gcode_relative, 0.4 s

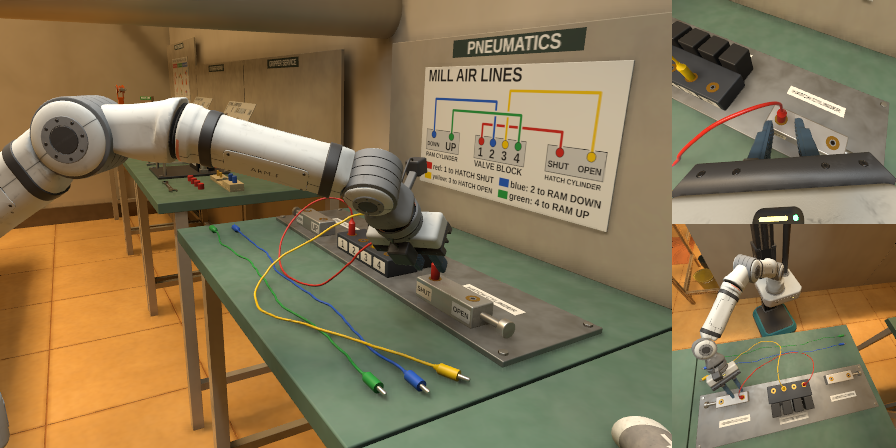R 720 -464 83, 71 9 -70, 24 -96 12, 29. Camera 101 -917 362, 65 71 -27, 74 -67 1

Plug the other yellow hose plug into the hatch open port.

G91 G1 X-19.5 Y-7.0 Z19.0 A-15.7 B0.5 C3.6 S28.6
